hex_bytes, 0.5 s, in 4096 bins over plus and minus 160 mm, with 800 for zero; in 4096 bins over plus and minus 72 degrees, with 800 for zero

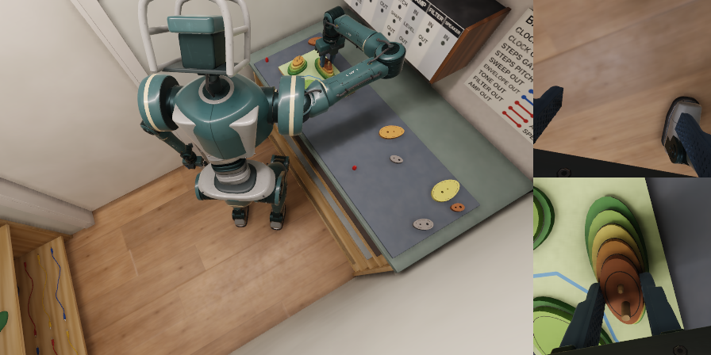R 190 894 906, 0 100 1, 92 0 38, 35. L -541 1433 670, -1 100 0, 100 1 -9, 110. Base. Camera 1773, -8 92 38, 100 8 0

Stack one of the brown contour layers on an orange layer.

8008008008027FB8008C2800800800800800800000800800800
